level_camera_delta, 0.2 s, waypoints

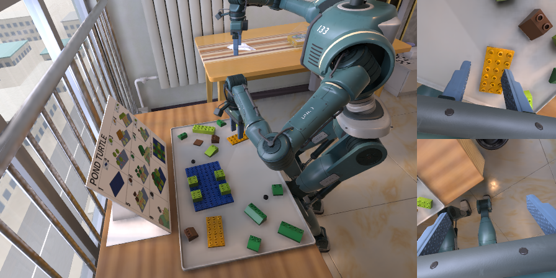R 95 445 1167, 0 100 0, 20 0 98, 110. L 59 637 795, 0 100 0, -41 0 91, 45. Base. Camera 700, -5 64 77, 100 8 0

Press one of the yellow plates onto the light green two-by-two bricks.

R500500500 L511511523500495500500 B500500500
